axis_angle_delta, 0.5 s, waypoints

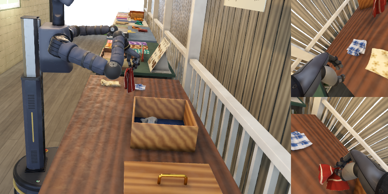R 507 -83 220, 0 0 -100, 99 10 0, 0, tips 16 37 124, 24 49 125, 6 48 125, -10 43 56, -22 42 51. L 504 400 185, -1 0 -100, -82 58 1, 21, tips 16 -29 124, 23 -65 125, 7 -65 125, -10 -40 66, -21 -39 60. Base. Camera 192 -1923 686, 21 92 -33, 98 -19 8

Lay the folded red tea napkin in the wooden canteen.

right position: 6.2 -6.9 0.0; rotation: -0.01 -0.01 -1.00 32.4; thumb: 0.1 1.7 -0.6; index: -0.3 -0.9 -0.4; middle: 0.0 -0.6 -0.4; ring: 0.0 -0.1 0.0; little: 0.0 0.0 0.0
left position: 0.0 0.0 0.1; gripper: 2.1; index: 0.0 0.0 0.0; middle: 0.0 0.0 0.0; ring: 0.0 0.0 0.0; little: 0.0 0.0 0.0
